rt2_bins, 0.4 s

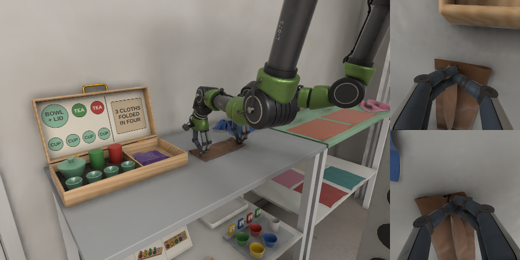R 530 -111 878, -7 0 -100, -100 4 7, 0, tips 0 -7 146, 12 5 147, -12 5 146. L 537 112 880, -14 0 -99, 99 0 -14, 0, tips 0 3 141, 12 -4 145, -12 -5 145. Base. Camera -192 709 1290, 75 -58 -32, -61 -79 -1

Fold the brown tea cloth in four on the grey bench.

0 128 128 127 128 123 128 255 128 128 128 128 128 128 128 128 128 130 128 126 127 114 128 255 128 128 128 128 128 128 128 128 128 128 128 128
